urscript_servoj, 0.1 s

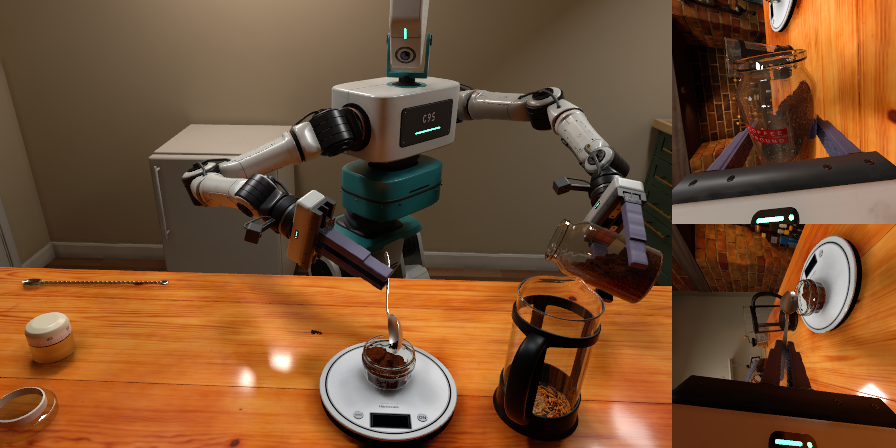R joints 126 122 -113 114 -70 40 65, 456 -494 124, 91 27 -33, -35 6 -93, 10. L joints 100 -6 -117 43 -24 20 -124, 703 -195 113, 48 -76 -44, -37 28 -88, 96. Torso joints 359. Camera 900 -990 524, -67 61 -42, 67 74 0
servoj([2.2005, 2.1322, -1.9807, 1.9935, -1.2254, 0.6997, 1.1258]) # right
rq_move(236) # right
servoj([1.7396, -0.0964, -2.0346, 0.7570, -0.4214, 0.3492, -2.1576]) # left
rq_move(65) # left
set_torso([0.359])

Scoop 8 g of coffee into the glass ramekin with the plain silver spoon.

servoj([2.1777, 2.1143, -1.9551, 1.9982, -1.2537, 0.7135, 1.1327]) # right
rq_move(255) # right
servoj([1.7432, -0.0933, -2.0355, 0.7627, -0.4206, 0.3482, -2.1550]) # left
rq_move(85) # left
